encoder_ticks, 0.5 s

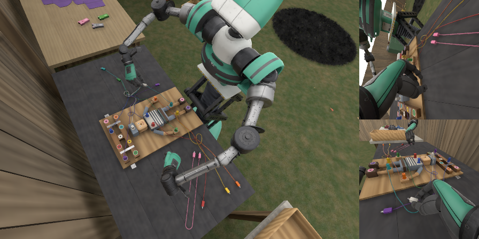R joints 49 72 -68 92 129 -60 -45, 392 -257 37, -42 35 -84, 61 79 2, 1, tips 23 37 125, 20 61 127, 5 45 116, -9 33 67, -20 34 60. L joints 82 40 -92 50 128 -97 -159, 520 255 66, 17 -41 -90, 92 39 0, 9, tips 21 -30 124, 21 -63 125, 5 -44 116, -9 -33 67, -20 -34 60. Torso joints 280. Base. Camera 671 409 928, -34 -33 -88, -83 55 12
2611,2868,1278,3095,3516,1364,1530,1,23,37,125,20,61,127,5,45,116,-9,33,67,-20,34,60,2976,2507,1002,2614,3502,942,239,9,21,-30,124,21,-63,125,5,-44,116,-9,-33,67,-20,-34,60,280,0,0,2048

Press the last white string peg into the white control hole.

2785,2707,1253,3149,3203,1384,1573,0,24,43,123,20,54,126,5,45,116,-9,33,67,-19,34,60,2974,2505,1002,2611,3502,943,237,9,22,-30,124,21,-63,125,5,-44,116,-9,-33,68,-19,-35,60,282,0,0,2048
